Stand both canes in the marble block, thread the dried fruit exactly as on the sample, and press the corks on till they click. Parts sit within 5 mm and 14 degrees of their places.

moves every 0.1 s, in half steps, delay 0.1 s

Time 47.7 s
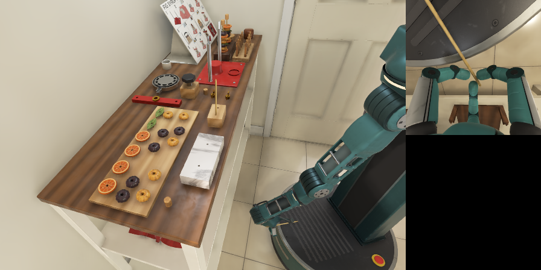C543 R561778374512599502423510437013t500485637i512507637m487508636e586676366

Rt500504500i495497500m504498500
Rt500502500i500500499m504497500
Rt500499500m505497500
Rm505497499
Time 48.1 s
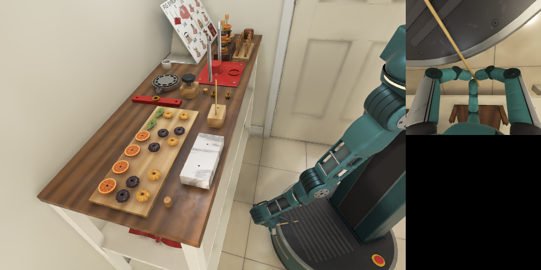C543 R561778374512599502423510437008t500488637i512507637m490506637e586676366

Rt500502499i497498499m501499499
Rt500505498i494496497m503498497
Rt500506496i491495495m505497495
R500496500t500505496i491495494
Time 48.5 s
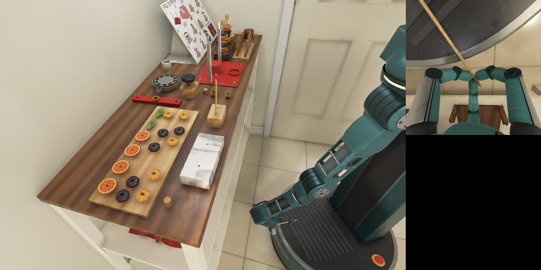C543 R561778374512599502423510437005t500490636i511506637m492505636e586676366

R500490500t500504497m505497495
R501486502
R503482500m504498497
R500478500t500499502i500500501m499500502
